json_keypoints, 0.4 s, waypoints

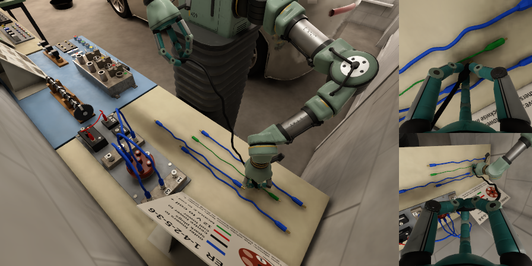R 388 175 1231, -2 57 -82, 60 66 44, 8, tips 0 -10 142, 6 0 141, -18 9 146. L 377 524 851, -4 17 -98, -8 98 18, 13, tips 0 16 146, 11 -6 146, -13 -7 147. Base. Camera 733 536 1535, -46 -39 -80, -66 75 2
{"right": {"points": [390.8, 106.5, 1329.9, 379.3, 165.5, 1225.0, 396.4, 184.3, 1237.5], "thumb": [0.0, -10.3, 142.4], "index": [6.2, 0.1, 140.7], "middle": [-17.8, 9.0, 146.5]}, "left": {"points": [381.4, 503.0, 969.4, 375.4, 540.0, 854.2, 378.0, 507.5, 848.4], "thumb": [0.0, 16.4, 146.4], "index": [11.4, -5.5, 146.0], "middle": [-12.8, -7.2, 146.6]}, "base": [0.0, 0.0, 0.000]}

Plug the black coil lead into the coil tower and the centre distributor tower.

{"right": {"points": [390.6, 106.4, 1330.0, 381.7, 168.2, 1227.0, 393.8, 181.5, 1235.9], "thumb": [0.0, 2.6, 134.6], "index": [-9.9, -5.8, 128.7], "middle": [11.5, -7.6, 126.4]}, "left": {"points": [381.3, 502.8, 969.2, 375.9, 533.3, 852.9, 377.4, 513.7, 849.4], "thumb": [0.0, -1.6, 137.4], "index": [-8.6, 4.4, 133.0], "middle": [10.3, 5.8, 131.6]}, "base": [0.1, -0.2, 0.000]}
